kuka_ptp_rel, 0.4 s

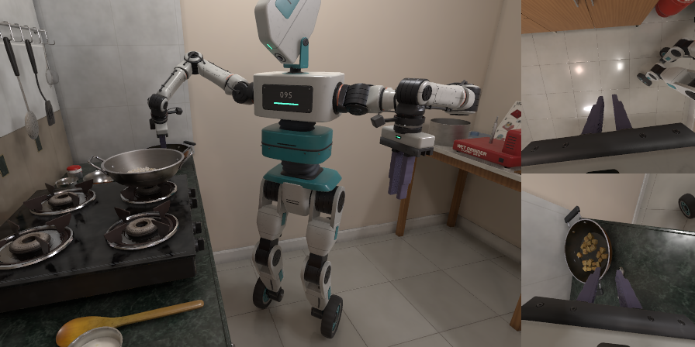R joints 13 116 -37 114 85 -86 55, 209 -613 152, -35 -42 -84, 54 64 -55, 36. L joints 125 85 -115 111 -84 98 -14, 370 437 199, 0 0 -100, -64 -76 0, 20. Torso joints 386. Base. Camera 1189 500 545, -80 -47 -36, -50 86 -2

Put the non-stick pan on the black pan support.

R: PTP_REL {A1 -2.86, A2 -2.01, A3 -3.84, A4 1.58, A5 -5.54, A6 2.25, A7 4.75}
L: PTP_REL {A1 0.00, A2 0.05, A3 -0.01, A4 0.00, A5 -0.02, A6 -0.01, A7 -0.05}
